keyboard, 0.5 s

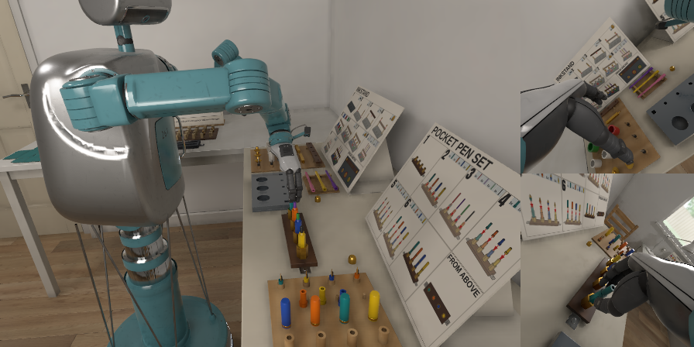R 60 416 800, 1 100 -8, 10 -8 -99, 23, tips 15 28 124, 24 66 126, 7 66 126. L -14 267 1147, 0 100 0, -100 0 -3, 96, tips 15 12 123, 21 -106 124, 4 -106 125. Base. Camera 492, -3 40 92, 100 7 0

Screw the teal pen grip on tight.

R> a1 f1 s1 q58 x1
